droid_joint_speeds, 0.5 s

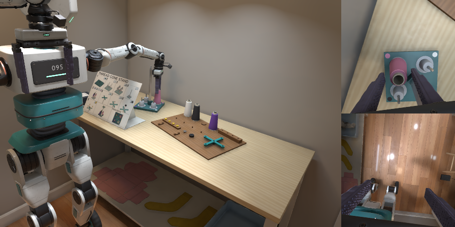R joints 150 28 -122 87 -40 97 -133, 410 -162 458, 0 0 -100, 0 -100 0, 128. L joints 65 105 -124 25 -32 75 120, -25 837 121, 1 -1 -100, 51 -86 1, 62. Torso joints 401. Base. Camera 1168 -506 701, -57 72 -39, 77 64 6

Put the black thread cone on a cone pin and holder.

[0.00, -0.01, 0.00, -0.01, 0.00, 0.00, 0.00, 0.00, -0.57, 0.25, 0.96, 0.64, -0.26, -0.21, 0.44, 0.51, -0.001, 0.000, 0.000, 0.000]
